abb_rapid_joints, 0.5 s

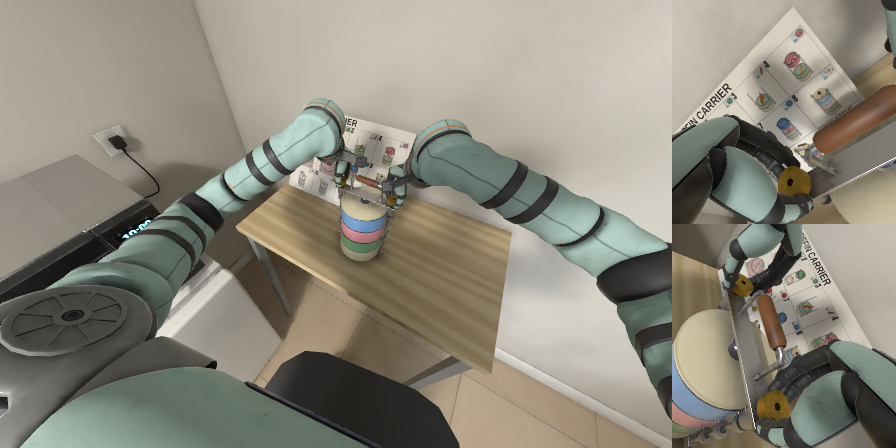R joints 75 28 -55 99 81 -99 82, 490 36 237, 0 0 -100, 89 45 0, 21, tips 13 21 104, 20 54 105, 5 55 105. L joints 53 41 -30 109 82 -125 95, 522 176 235, 0 1 -100, -100 -5 0, 21, tips 13 -21 104, 20 -54 106, 5 -55 105. Torso joints 354. Base. Head 20 47. Camera 85 28 592, 61 23 -76, 34 -94 -1
T_ROB_R: MoveAbsJ [75.3,28.5,-55.2,99.0,80.7,-99.3,81.8], vmax, fine, tool0;
T_ROB_R: g_MoveTo 20.7;
T_ROB_R: Set_thumb [12.6,21.0,104.2];
T_ROB_R: Set_index [20.5,53.9,105.1];
T_ROB_R: Set_middle [4.8,54.7,104.8];
T_ROB_L: MoveAbsJ [53.5,41.3,-29.8,108.7,81.8,-124.6,94.7], vmax, fine, tool0;
T_ROB_L: g_MoveTo 21.0;
T_ROB_L: Set_thumb [13.3,-20.7,104.1];
T_ROB_L: Set_index [20.3,-53.8,105.5];
T_ROB_L: Set_middle [5.3,-54.9,104.8];
Set_torso [354.0];
Set_base [0.0,0.0,0.0];
Set_head [20.0,47.2];

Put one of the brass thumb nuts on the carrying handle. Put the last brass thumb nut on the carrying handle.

T_ROB_R: MoveAbsJ [80.0,25.9,-60.2,98.3,82.8,-111.7,108.7], vmax, fine, tool0;
T_ROB_R: g_MoveTo 6.2;
T_ROB_R: Set_thumb [13.9,31.8,101.5];
T_ROB_R: Set_index [19.4,47.8,103.3];
T_ROB_R: Set_middle [5.6,51.4,104.1];
T_ROB_L: MoveAbsJ [50.0,42.0,-23.4,106.8,84.6,-112.2,64.9], vmax, fine, tool0;
T_ROB_L: g_MoveTo 6.0;
T_ROB_L: Set_thumb [13.9,-32.2,101.6];
T_ROB_L: Set_index [19.1,-46.9,103.6];
T_ROB_L: Set_middle [5.2,-50.2,103.0];
Set_base [0.0,0.1,0.0];
Set_head [19.9,47.2];
